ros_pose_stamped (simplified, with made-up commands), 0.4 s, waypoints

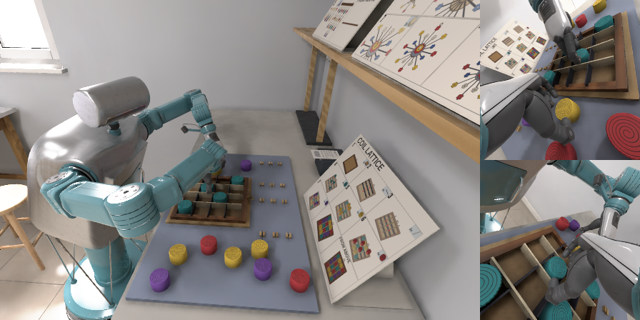R 502 -18 50, 0 1 -100, -31 95 1, 33, tips 15 14 110, 16 80 109, 6 45 65. L 506 133 50, 0 0 -100, -73 68 0, 32, tips 15 -14 109, 15 -80 110, 6 -44 74. Base. Camera 690 -771 616, -8 86 -51, 100 10 1
right_pose: {position: {x: 0.5019, y: -0.0182, z: 0.0496}, orientation: {x: -0.154, y: 0.988, z: 0.003, w: 0.000}}
right_gripper: {position: 0.0332}
right_thumb: {thumb_x: 0.0150, thumb_y: 0.0139, thumb_z: 0.1095}
right_index: {index_x: 0.0156, index_y: 0.0796, index_z: 0.1093}
right_middle: {middle_x: 0.0062, middle_y: 0.0445, middle_z: 0.0648}
left_pose: {position: {x: 0.5059, y: 0.1325, z: 0.0495}, orientation: {x: 0.397, y: -0.918, z: -0.001, w: 0.001}}
left_gripper: {position: 0.0324}
left_thumb: {thumb_x: 0.0150, thumb_y: -0.0141, thumb_z: 0.1088}
left_index: {index_x: 0.0154, index_y: -0.0795, index_z: 0.1097}
left_middle: {middle_x: 0.0063, middle_y: -0.0435, middle_z: 0.0742}
base: {forward: 0.0000, left: 0.0000, turn_left: 0.000}

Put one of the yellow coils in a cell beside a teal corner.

right_pose: {position: {x: 0.4971, y: -0.0934, z: 0.0721}, orientation: {x: -0.197, y: 0.980, z: 0.002, w: -0.002}}
right_gripper: {position: 0.0335}
right_thumb: {thumb_x: 0.0154, thumb_y: 0.0138, thumb_z: 0.1090}
right_index: {index_x: 0.0153, index_y: 0.0803, index_z: 0.1096}
right_middle: {middle_x: 0.0062, middle_y: 0.0438, middle_z: 0.0740}
left_pose: {position: {x: 0.5056, y: 0.1327, z: 0.0496}, orientation: {x: 0.397, y: -0.918, z: -0.001, w: 0.000}}
left_gripper: {position: 0.0327}
left_thumb: {thumb_x: 0.0147, thumb_y: -0.0140, thumb_z: 0.1093}
left_index: {index_x: 0.0151, index_y: -0.0796, index_z: 0.1097}
left_middle: {middle_x: 0.0064, middle_y: -0.0435, middle_z: 0.0743}
